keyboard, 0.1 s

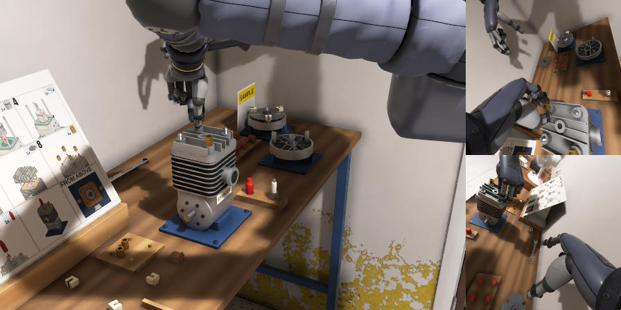R -113 288 1238, 0 100 0, -69 0 -73, 96, tips 15 -12 123, 24 104 125, 7 106 125, -10 40 66, -21 39 59. L -76 361 955, 0 100 0, 13 0 -99, 19, tips 15 -30 124, 24 -63 126, 6 -64 125, -10 -41 66, -22 -40 60. Base. Camera 1380, -1 42 91, 100 1 0

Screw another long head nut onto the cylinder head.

L> q7
